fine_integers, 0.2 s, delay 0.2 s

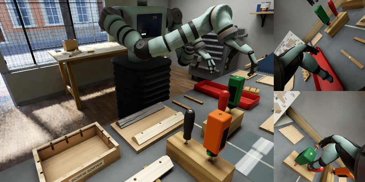R 625 -32 1057, 0 4 -100, 100 2 0, 67, tips 13 -1 105, 18 80 105, 3 79 105. L 382 134 960, 0 0 -100, -100 0 0, 81, tips 13 10 103, 18 -89 104, 3 -89 105. Base. Camera 872 -643 1251, -75 50 -43, 57 82 -5
62515,-3233,105652,-21791,-22208,-475,6741,1275,-61,10454,1770,7952,10515,349,7928,10522,38230,13414,96046,22206,-22202,-26,8060,1274,1031,10332,1781,-8902,10427,342,-8950,10525,0,0,0

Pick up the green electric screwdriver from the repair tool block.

62512,-3120,104910,-21786,-22200,-476,6111,1275,439,10454,1770,7352,10515,349,7328,10522,38217,13418,96050,22212,-22209,-19,8060,1274,1032,10332,1781,-8902,10426,342,-8950,10525,2,0,0
